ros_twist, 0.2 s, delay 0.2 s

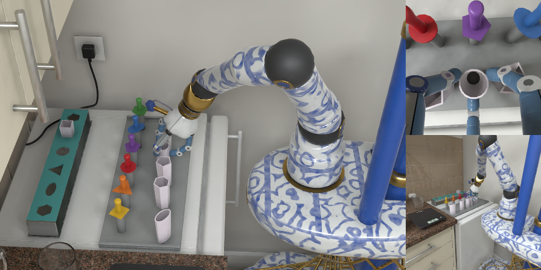R 455 -39 939, 46 -2 -89, -49 -84 -23, 39, tips 0 -27 147, 24 14 147, -24 14 147. Base. Camera 278 1158 2091, 4 -74 -68, -100 -6 0

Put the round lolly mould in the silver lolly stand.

twist: {linear: {x: 0.000, y: 0.001, z: 0.010}, angular: {x: 0.00, y: 0.00, z: 0.00}}
gripper: {position: 0.021}
thumb: {thumb_x: 0.000, thumb_y: 0.018, thumb_z: -0.003}
index: {index_x: -0.021, index_y: -0.011, index_z: -0.009}
middle: {middle_x: 0.023, middle_y: -0.015, middle_z: -0.008}
cmd_vel: {linear: {x: 0.000, y: 0.000}, angular: {z: 0.00}}
